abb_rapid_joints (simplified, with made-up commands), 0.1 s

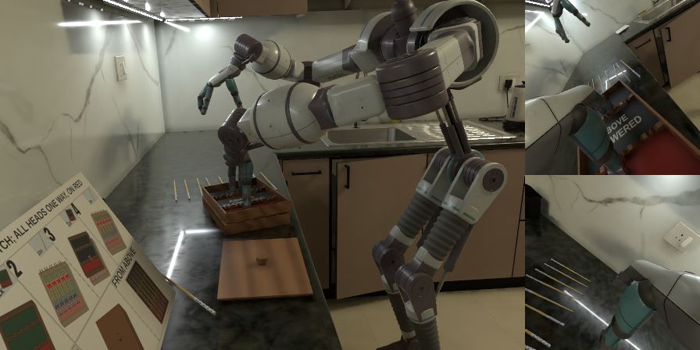R joints 74 65 -40 121 -124 82 -135, 676 -332 1067, 0 0 -100, 100 0 0, 119, tips 21 -14 152, 30 130 154, 6 130 154. L joints 103 51 -97 99 111 -48 -51, 673 141 871, -1 -2 -100, -7 100 -2, 119, tips 21 12 152, 34 -129 154, 9 -131 154. Torso joints 471. Base. Camera 814 1361 1284, -16 -95 -28, -98 18 -4
T_ROB_R: MoveAbsJ [73.8,65.4,-40.1,120.9,-124.0,82.2,-135.4], v10, fine, tool0;
T_ROB_R: g_MoveTo 119.0;
T_ROB_R: Set_thumb [21.3,-13.6,151.9];
T_ROB_R: Set_index [29.9,129.7,153.6];
T_ROB_R: Set_middle [5.7,130.4,154.5];
T_ROB_L: MoveAbsJ [102.7,51.3,-97.1,99.0,110.6,-47.6,-51.4], v10, fine, tool0;
T_ROB_L: g_MoveTo 119.0;
T_ROB_L: Set_thumb [21.5,11.8,152.4];
T_ROB_L: Set_index [33.8,-128.9,154.0];
T_ROB_L: Set_middle [9.0,-130.6,154.5];
Set_torso [470.7];
Set_base [0.0,0.0,0.0];

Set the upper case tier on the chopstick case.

T_ROB_R: Set_index [30.0,129.5,153.6];
T_ROB_R: Set_middle [5.7,130.2,154.5];
T_ROB_L: MoveAbsJ [102.8,51.2,-97.2,98.9,110.4,-47.6,-51.3], v10, fine, tool0;
T_ROB_L: g_MoveTo 115.8;
T_ROB_L: Set_thumb [21.5,7.3,153.9];
T_ROB_L: Set_index [33.8,-125.7,155.1];
T_ROB_L: Set_middle [9.0,-128.6,154.5];
Set_base [0.1,-0.1,0.0];
